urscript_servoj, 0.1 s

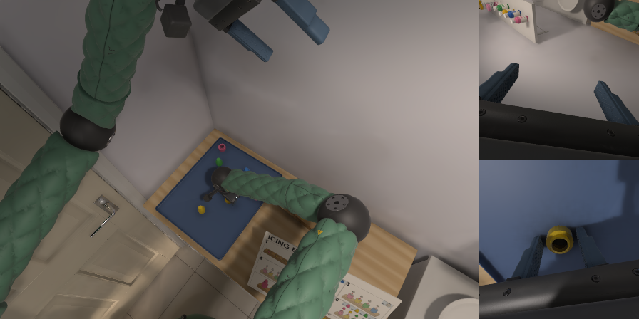R joints 82 26 -122 92 -101 55 -81, 744 -87 20, 0 0 -100, 48 88 0, 49. L joints 91 -6 -35 87 -95 97 -115, 659 -281 912, 0 -75 -67, 42 61 -68, 110. Torso joints 923. Base. Camera 335 -315 1169, 46 17 -87, 25 -97 -6
servoj([1.4353, 0.4611, -2.1259, 1.6027, -1.7588, 0.9659, -1.4058]) # right
rq_move(142) # right
servoj([1.5852, -0.1009, -0.6081, 1.5129, -1.6550, 1.6867, -2.0000]) # left
rq_move(0) # left
set_torso([0.923])
set_base([0.000, 0.000, 0.0000])

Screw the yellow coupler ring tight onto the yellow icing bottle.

servoj([1.4354, 0.4609, -2.1249, 1.6017, -1.7564, 0.9667, -1.4079]) # right
rq_move(200) # right
set_base([0.000, 0.000, 0.0004])
